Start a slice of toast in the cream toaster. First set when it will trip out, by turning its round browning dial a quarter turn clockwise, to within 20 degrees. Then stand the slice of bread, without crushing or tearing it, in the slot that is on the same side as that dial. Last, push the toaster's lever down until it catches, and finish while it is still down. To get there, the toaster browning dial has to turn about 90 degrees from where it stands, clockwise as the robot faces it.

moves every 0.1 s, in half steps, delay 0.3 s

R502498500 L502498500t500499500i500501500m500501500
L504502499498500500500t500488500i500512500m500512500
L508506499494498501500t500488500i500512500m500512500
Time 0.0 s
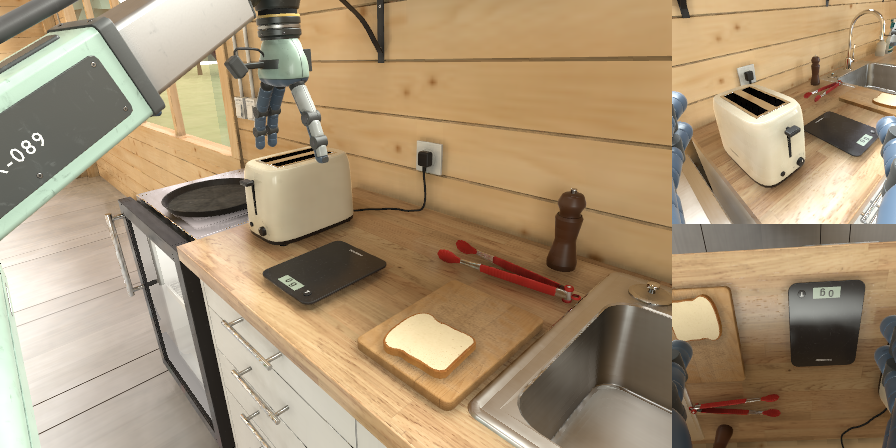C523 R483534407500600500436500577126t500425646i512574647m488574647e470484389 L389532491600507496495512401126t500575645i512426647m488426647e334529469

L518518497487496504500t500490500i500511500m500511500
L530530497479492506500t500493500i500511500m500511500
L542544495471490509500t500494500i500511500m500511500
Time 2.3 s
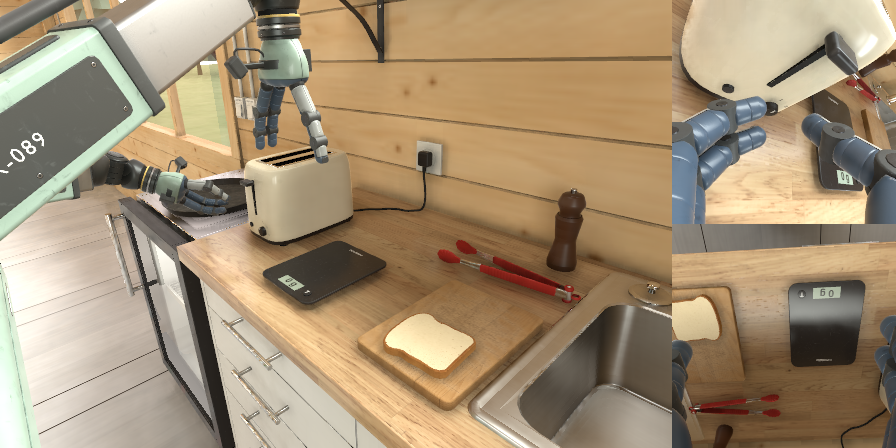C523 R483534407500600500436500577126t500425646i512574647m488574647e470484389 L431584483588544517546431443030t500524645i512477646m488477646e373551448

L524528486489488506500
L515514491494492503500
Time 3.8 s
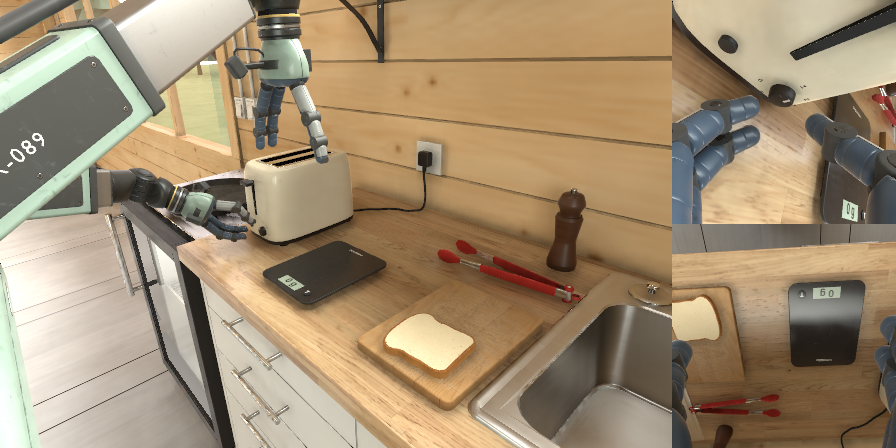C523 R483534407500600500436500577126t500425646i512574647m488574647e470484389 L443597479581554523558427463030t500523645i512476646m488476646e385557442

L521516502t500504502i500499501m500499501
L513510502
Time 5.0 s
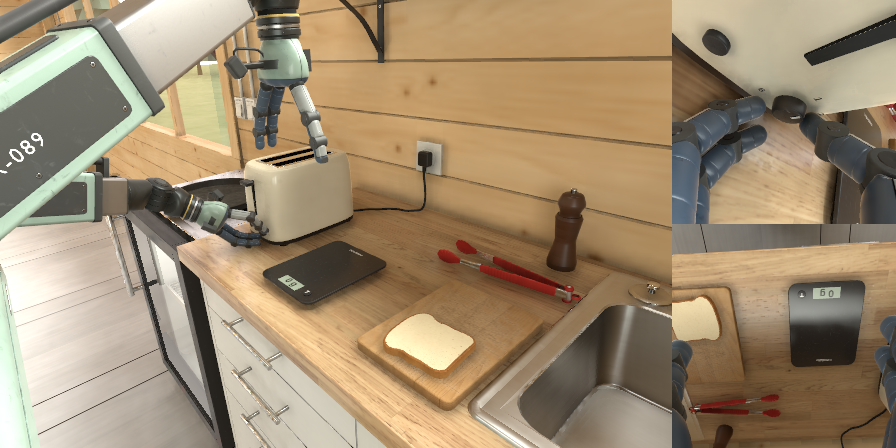C523 R483534407500600500436500577126t500425646i512574647m488574647e470484389 L449603480581554523558428463022t500520646i512479647m488481647e390562444

L504498501t500494498i500503499m500503499
Lt500489496i500506497m500506498
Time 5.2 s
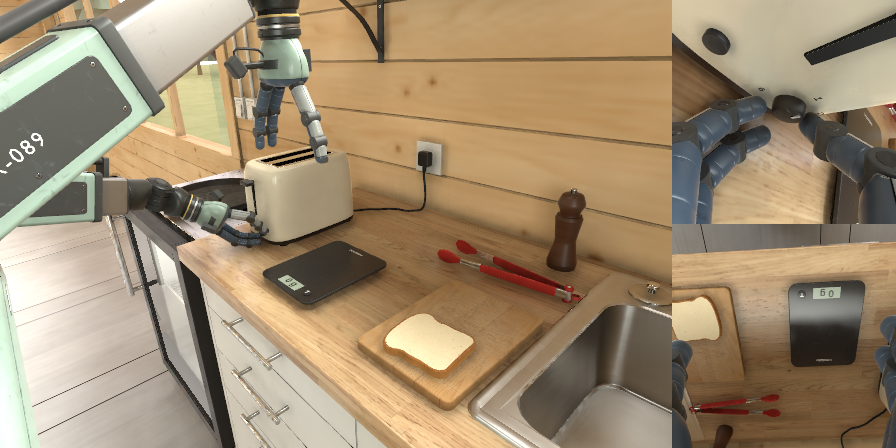C523 R483534407500600500436500577126t500425646i512574647m488574647e470484389 L449603480581554523558428463020t500519646i512480647m488484647e390562444

Lt500485495i500510497m500509497
Lt500486495i500510497
Lm500505498
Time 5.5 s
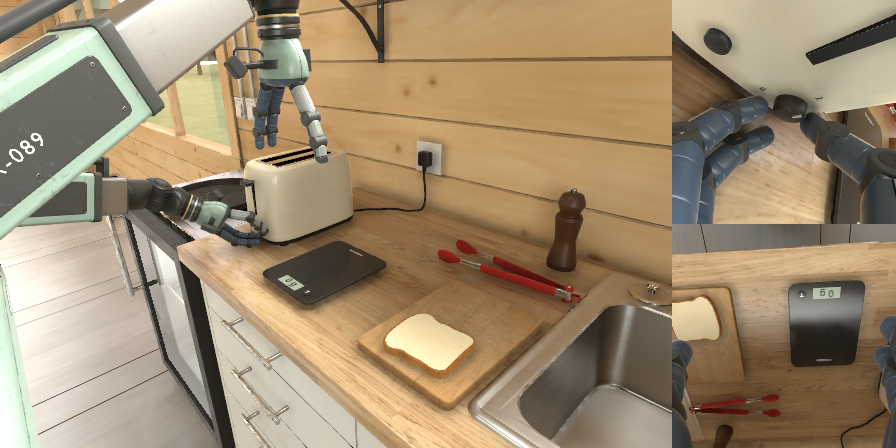C523 R483534407500600500436500577126t500425646i512574647m488574647e470484389 L449603480581554522558428463019t500520646i512481647m488486646e390562445

Lt500488495i500510497
hold
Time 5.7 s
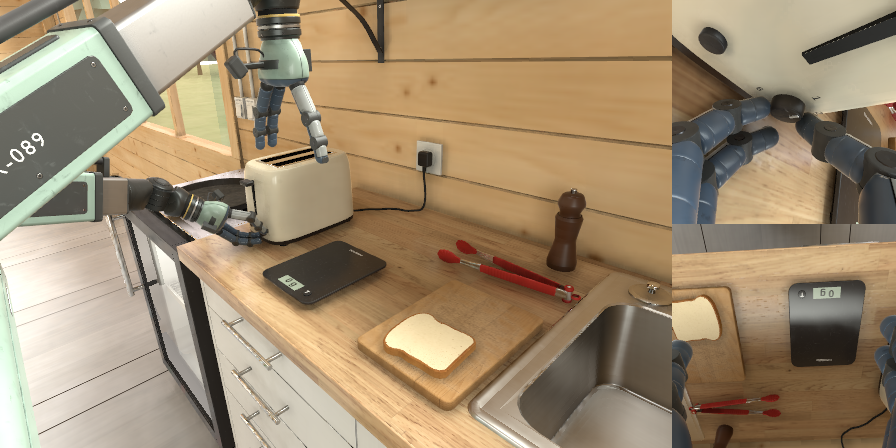C523 R483534407500600500436500577126t500425646i512574647m488574647e470484389 L449603480581554522558428463012t500516645i512483646m488491645e390562445

hold
L503500504505500503500
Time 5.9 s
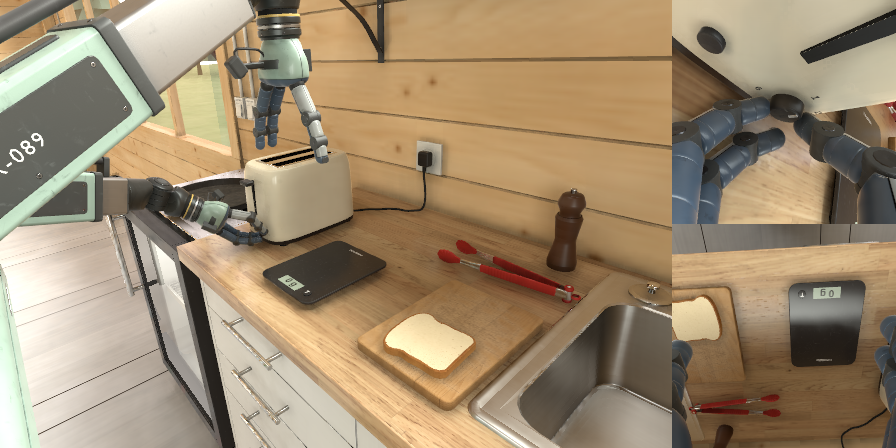C523 R483534407500600500436500577126t500425646i512574647m488574647e470484389 L449603480581554522558427463010t500515645i512483646m488494643e390562445

L503500504510500508500
L502500502519500515500
L502500502526500520500
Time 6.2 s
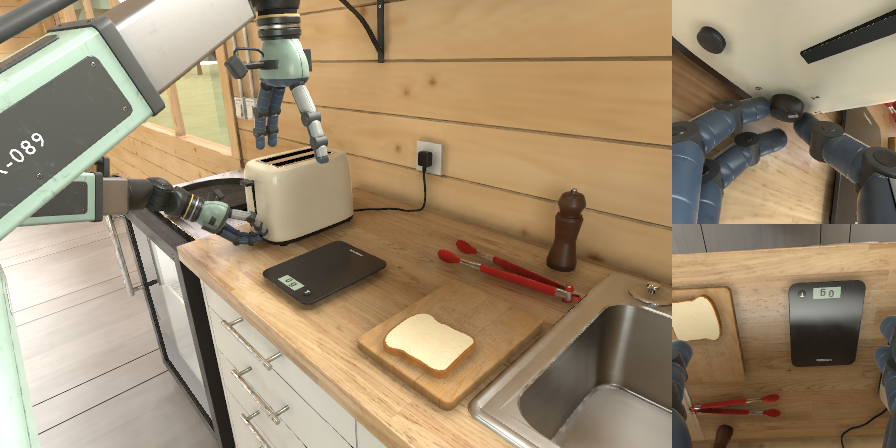C523 R483534407500600500436500577126t500425646i512574647m488574647e470484389 L449603480581554522558427463009t500515645i512483646m488495643e390562445

L502500502531500525500
L502500502533500529500
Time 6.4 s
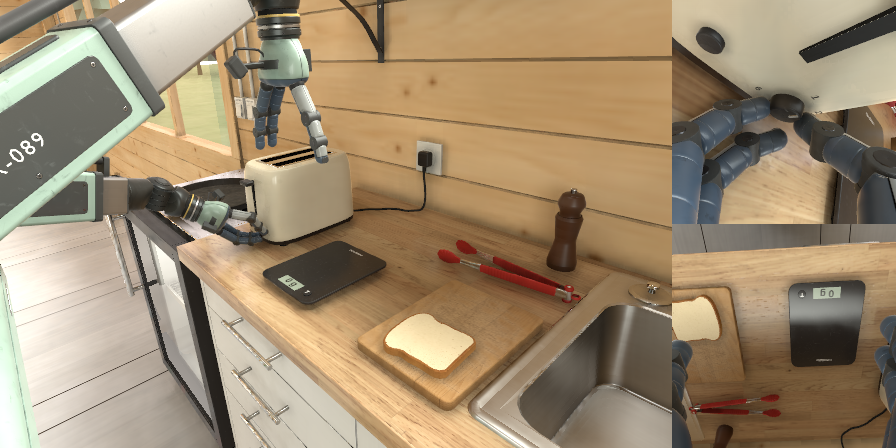C523 R483534407500600500436500577126t500425646i512574647m488574647e470484389 L449603480580555523560429462009t500515645i512483646m488495643e391562444

L502498502536500530500
L502498502538500530500
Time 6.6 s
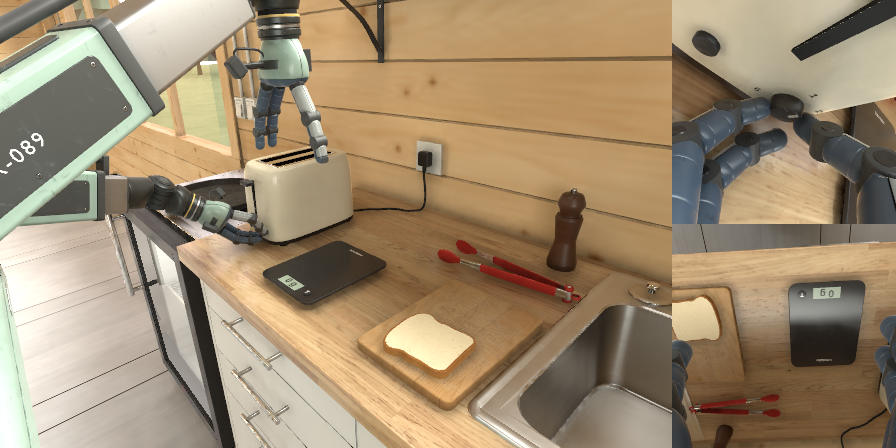C523 R483534407500600500436500577126t500425646i512574647m488574647e470484389 L449603480577558527563435457009t500515645i512483646m488495643e392560442

L502498500536502530500
L502498500536502530500
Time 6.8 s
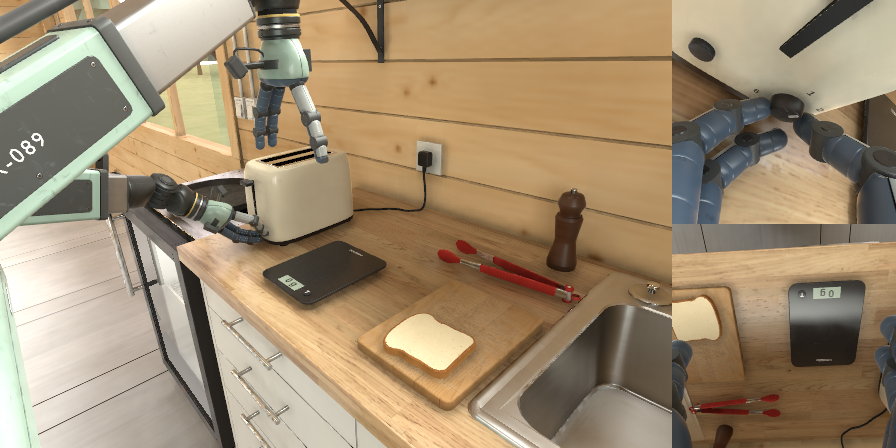C523 R483534407500600500436500577126t500425646i512574647m488574647e470484389 L449603480572561533568445452009t500515645i512483646m488495643e394559439

L502498500532500533500
L504498499531500535500t500490497i500508498m500499501
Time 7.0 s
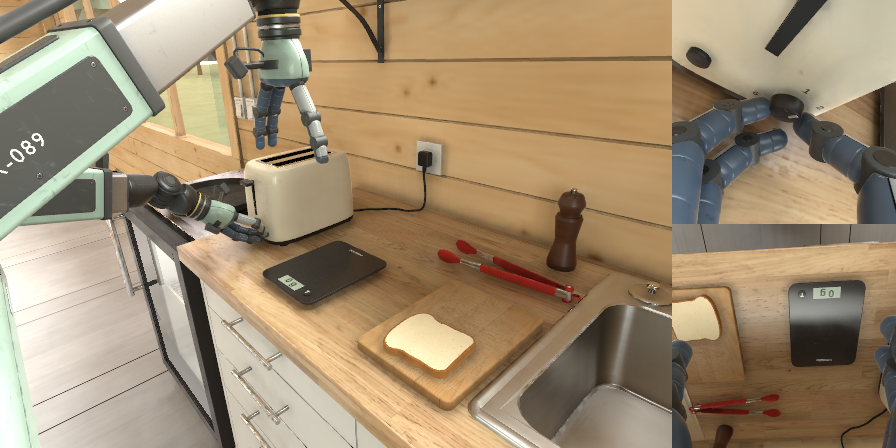C523 R483534407500600500436500577126t500425646i512574647m488574647e470484389 L449603480566563540573457446008t500515645i512483646m488495643e397557435

L504498499529500538500t500492497i500507498m500498501
L504498499529498538500t500496499i500505499m500496502
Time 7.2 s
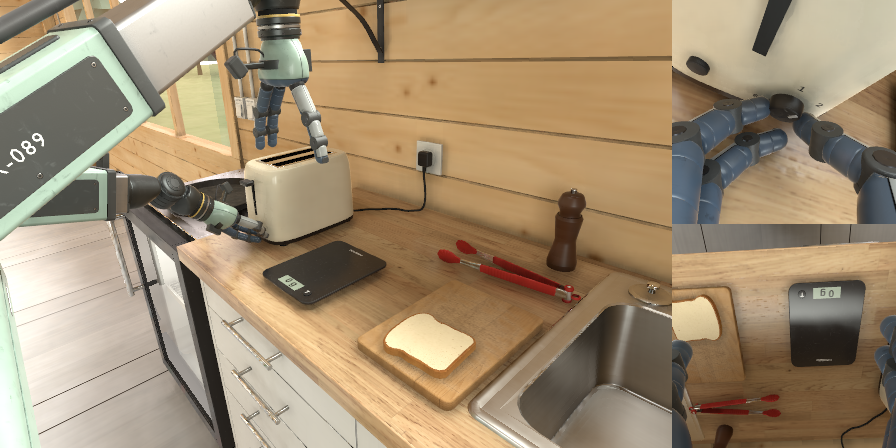C523 R483534407500600500436500577126t500425646i512574647m488574647e470484389 L449603480561565546576470442008t500515645i512483646m488495643e399557432

L504500499531498535500t500496498
L502500500534498533500t500495498i500507498m500498501
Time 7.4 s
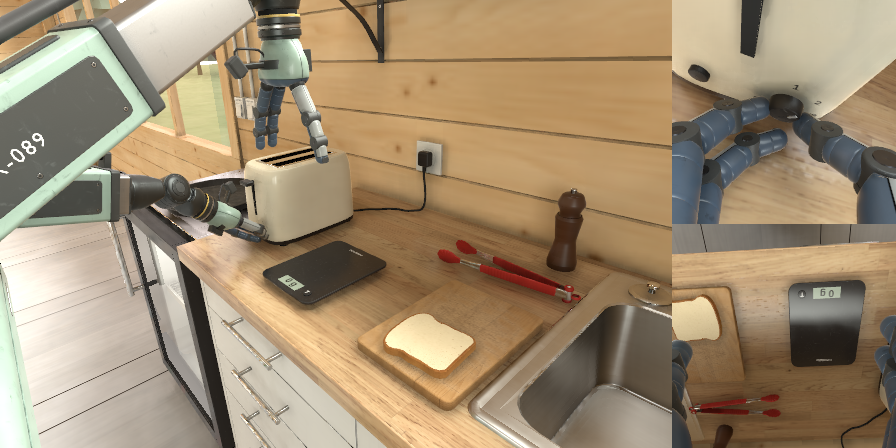C523 R483534407500600500436500577126t500425646i512574647m488574647e470484389 L449604480554566552578483440008t500515645i512483646m488495643e402556429

L502500500535500528500t500494498i500508498
L502500500537502528500t500493497i500509497m500501499
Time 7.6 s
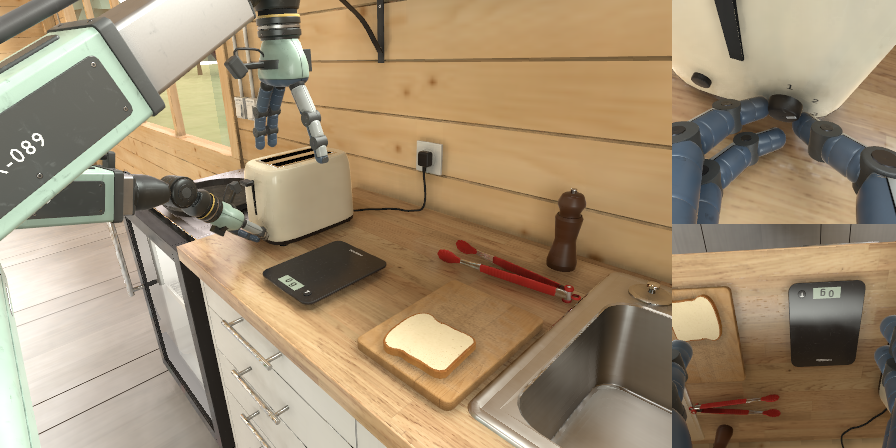C523 R483534407500600500436500577126t500425646i512574647m488574647e470484389 L449604480546567558580497439010t500515645i512482646m488494644e406556426

L502500500537502528500t500494498i500508498
L504502497536500530500
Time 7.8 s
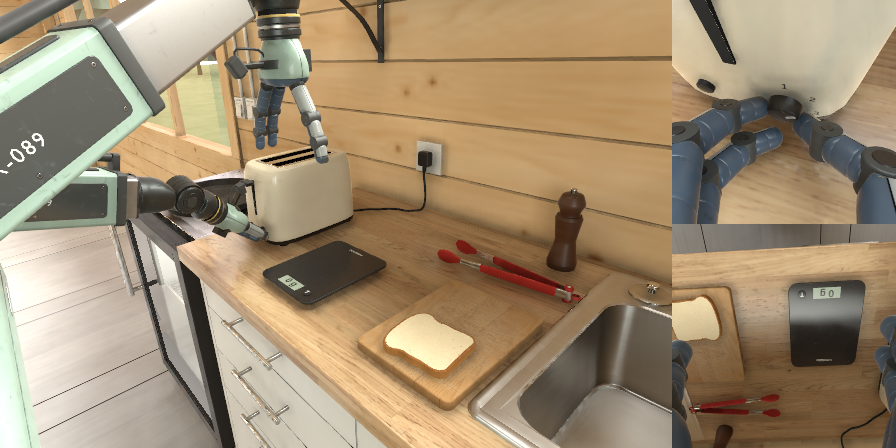C523 R483534407500600500436500577126t500425646i512574647m488574647e470484389 L449604480539566565580511440011t500515645i512482646m488492645e409556423

L504500497536500530500t500492497i500510497m500501500
L504500499536500530500m500502500
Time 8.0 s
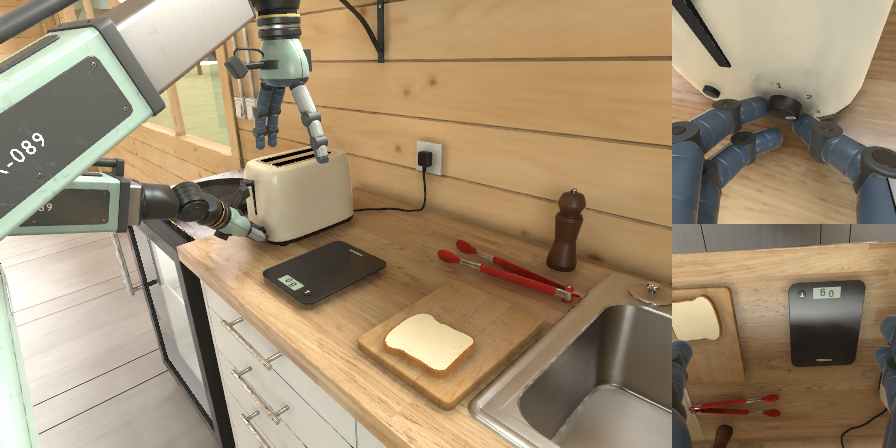C523 R483534407500600500436500577126t500425646i512574647m488574647e470484389 L449604480534561571578524442010t500515645i512482646m488492645e412558420

L502500500535500528500i500511496m500501500
L502500500533500527500i500510497
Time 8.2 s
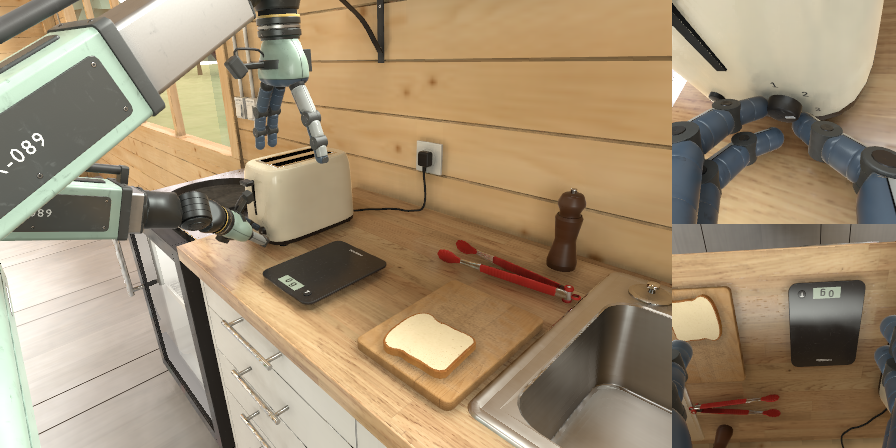C523 R483534407500600500436500577126t500425646i512574647m488574647e470484389 L449604480529556578575537445010t500514645i512482647m488493644e414561417

L504498499526500522500t500495498i500509497m500499500
L504498499519500517500i500508498m500499501
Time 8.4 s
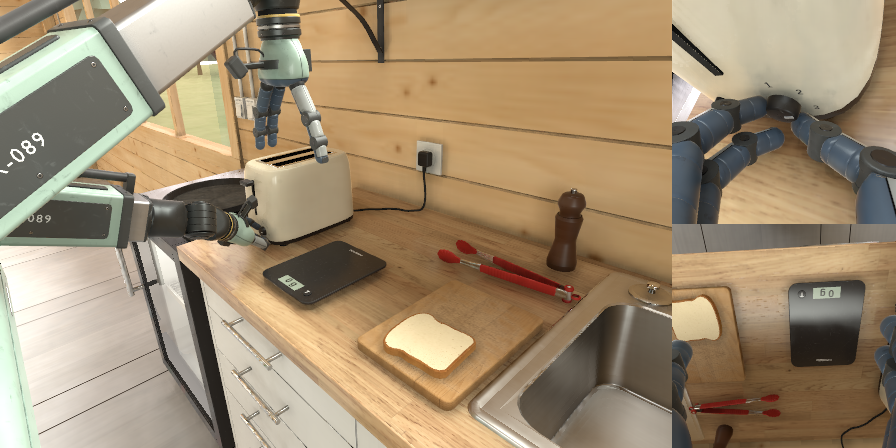C523 R483534407500600500436500577126t500425646i512574647m488574647e470484389 L449604480524550583571549450009t500514645i512481647m488493644e416564415

Lt500496499m500498501
Li500510497
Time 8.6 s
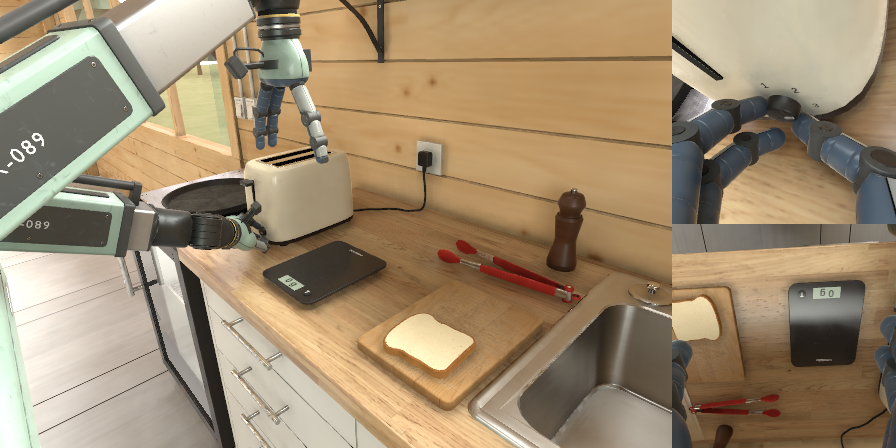C523 R483534407500600500436500577126t500425646i512574647m488574647e470484389 L449604481520543588567559455009t500514645i512481647m488494644e419567413

L502498500i500509497
Lt500497499i500507498
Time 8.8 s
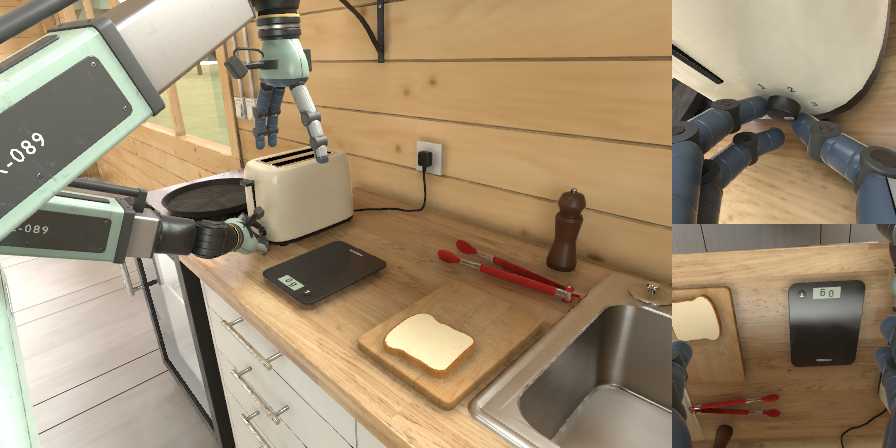C523 R483534407500600500436500577126t500425646i512574647m488574647e470484389 L449604481518538591564566459010t500514645i512481647m488493644e420570412

Lm500499500
Lt500498499i500505498
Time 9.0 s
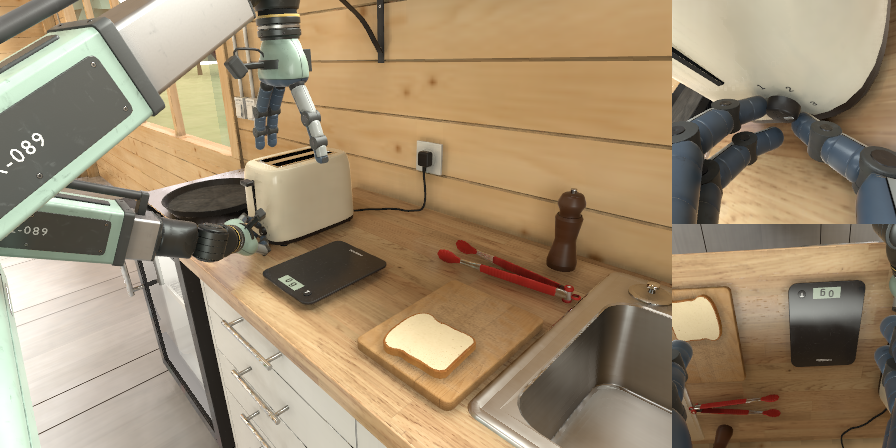C523 R483534407500600500436500577126t500425646i512574647m488574647e470484389 L449604480517537591562568461010t500514645i512481647m488492645e420570411

Lt500499500i500502500
Lt500501500i500499500
Lt500503500i500497500m500497500
Lt500506500i500495499m500495500
Lt500511500i500492499m500488501
Lt500512501i500496500m500488502
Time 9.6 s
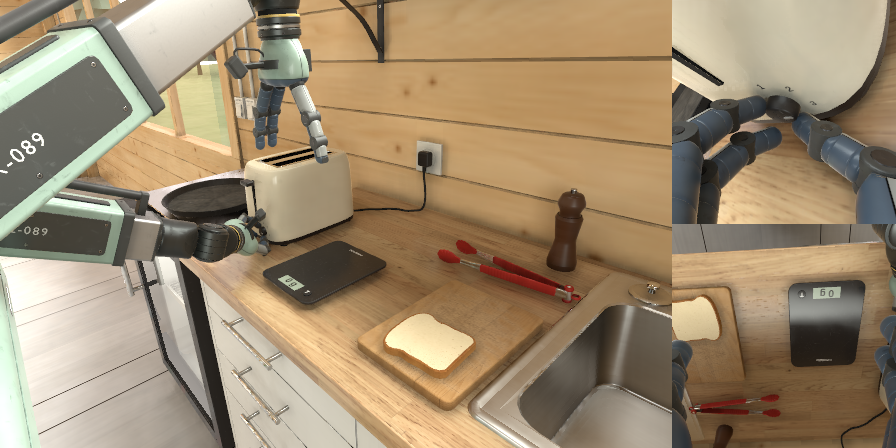C523 R483534407500600500436500577126t500425646i512574647m488574647e470484389 L449604480517537591562568461012t500514645i512480647m488491645e420570411

Lt500511501i500501500m500491501
R502498500 Lt500509501
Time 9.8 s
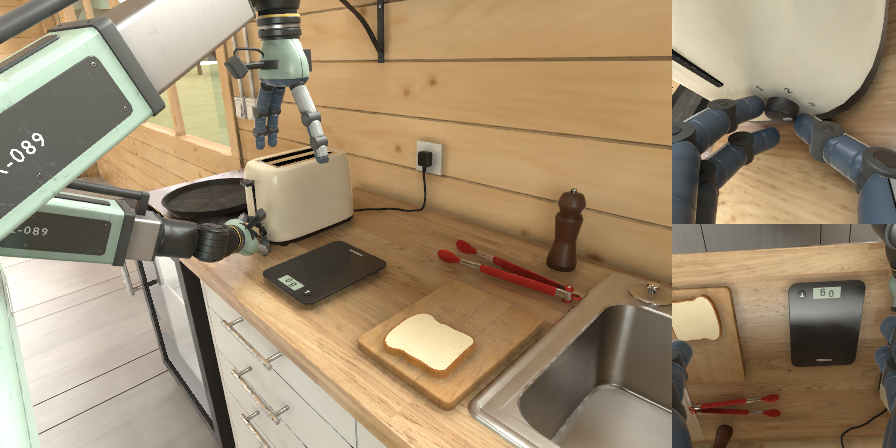C523 R483534407500600500436500577126t500425646i512574647m488574647e470484389 L449604480518537591562568461015t500516645i512478647m488489645e420570411

R507498495500502500500 L498496498t500501500
R516498489500504500500 L496488490500498502500t500497500m500499500
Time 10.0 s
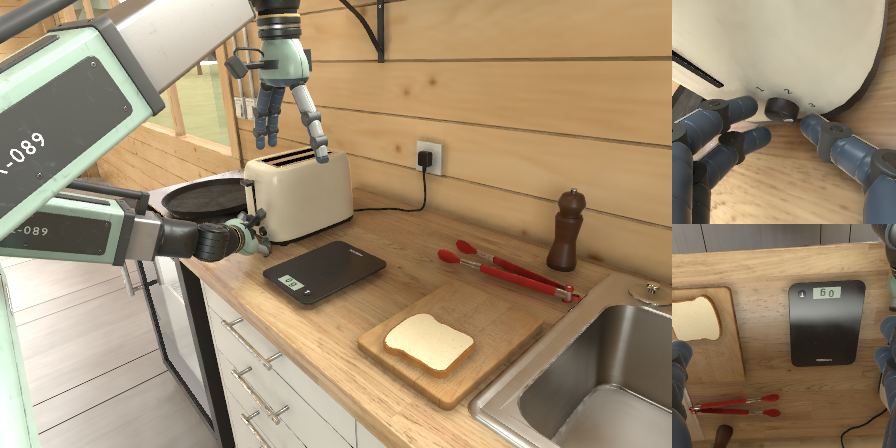C523 R483534407500600500436500577126t500425646i512574647m488574647e470484389 L449603480518537591562568461027t500522645i512473647m488482646e420570411

R532498476500508500500 L497478480t500496500
R549498465500514500500 L499466472499496504500t500497500
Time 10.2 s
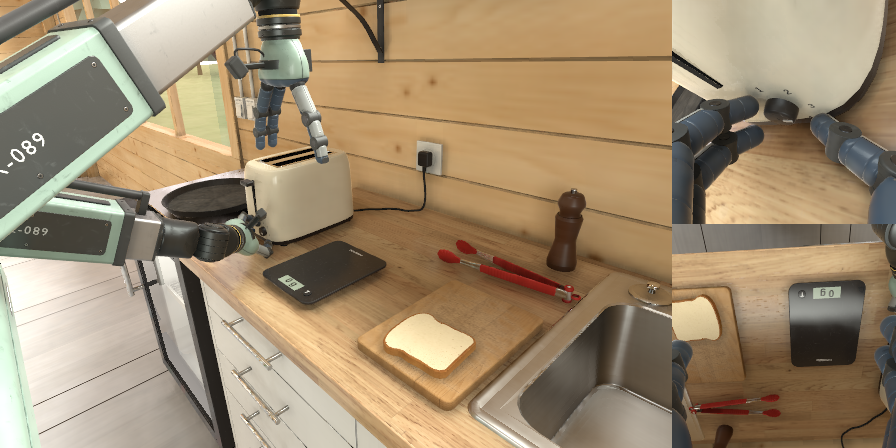C523 R483534407500600500436500577126t500425646i512574647m488574647e470484389 L450604480518537591562568461035t500528645i512475647m488478646e421570411

R568498448500520500500 L508456466499496508500
R582498433500524500500 L521446460500498512500t500506500i500494500m500493500
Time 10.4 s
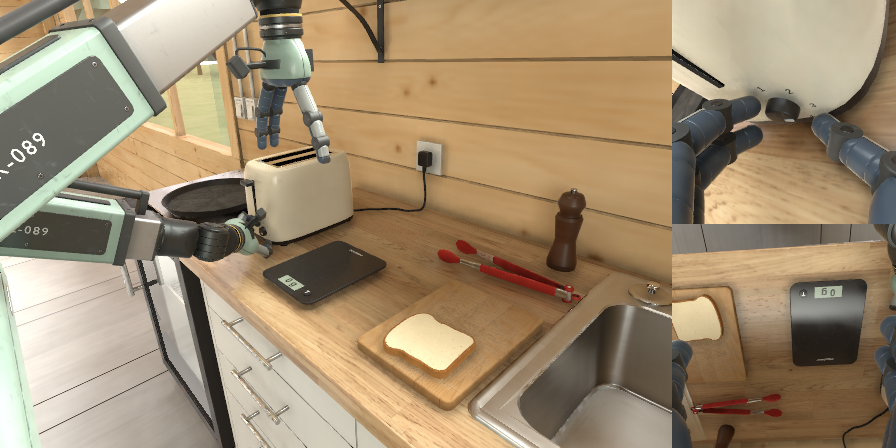C523 R484534407500600500437500577126t500425646i512574647m488574647e471484388 L449603480517537591562568461034t500528645i512476647m488477646e420570411

R589498419500526500500 L533440456499500516500t500518500i500482500m500481500
R590498413500528500500 L540436452497502517500t500519500i500481500m500480500
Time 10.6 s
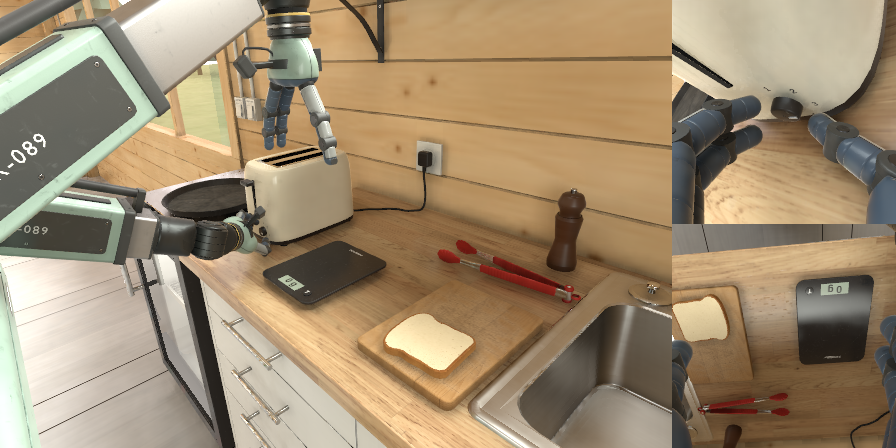C523 R488534404500600500439500579126t500425646i512574647m488574647e474484386 L449601478516537591562568461032t500525645i512476647m488477646e420568409

R589498407500528500500 L544438448495504519500m500486500
R587498404500528498500 L543442444493506519500
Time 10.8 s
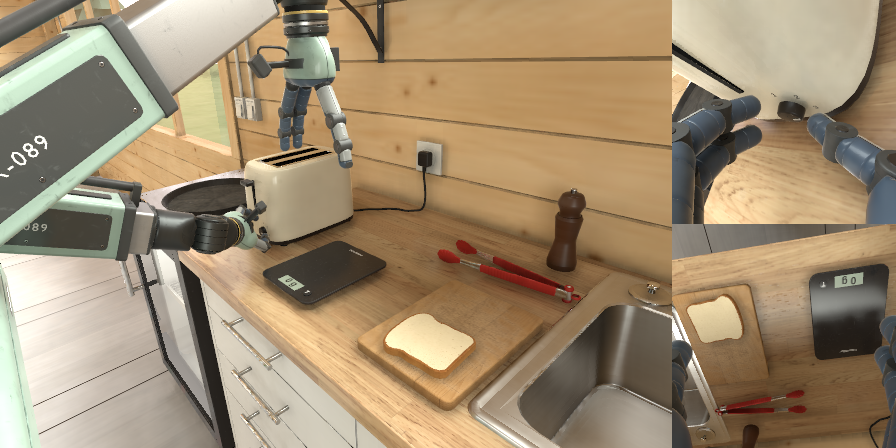C523 R494534399500600500445500583126t500425646i512574647m488574647e480484381 L450597475514538592560570462034t500526645i512475647m488476646e422564406

R582500398500528498500 L542444438491508520500
R575500395498528498500 L541446432489508520500
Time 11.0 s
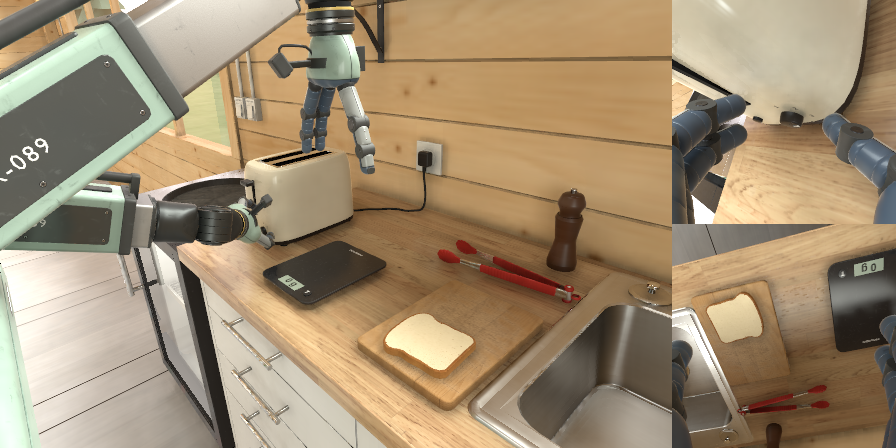C523 R502534392499600500452500588126t500425646i512574647m488574647e487484375 L454591470512539591556573461060t500539646i512462647m488462647e425559403

R570498392498528500500 L540450428488510522500
R566498391498528500500 L540454424486514523500
